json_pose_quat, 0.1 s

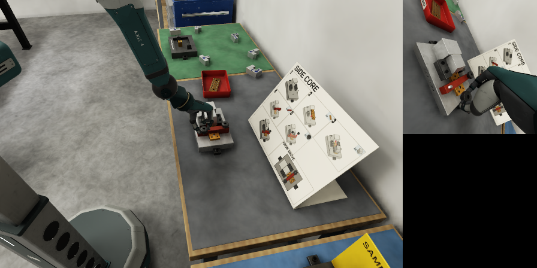R 328 -524 96, -17 -18 -97, 71 -71 1, 12, tips 16 27 124, 16 64 125, 7 44 65. Base. Camera -272 -675 710, 67 18 -72, 26 -97 0
{"arm": {"position": [0.328, -0.524, 0.096], "rotation": [0.051, 0.916, 0.380, -0.114], "gripper": 0.012, "thumb": [0.016, 0.027, 0.124], "index": [0.016, 0.064, 0.125], "middle": [0.007, 0.044, 0.065]}, "base": [0.000, 0.000, 0.000]}

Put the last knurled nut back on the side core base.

{"arm": {"position": [0.354, -0.506, 0.092], "rotation": [0.052, 0.906, 0.404, -0.113], "gripper": 0.000, "thumb": [0.017, 0.039, 0.121], "index": [0.017, 0.052, 0.121], "middle": [0.007, 0.044, 0.063]}}
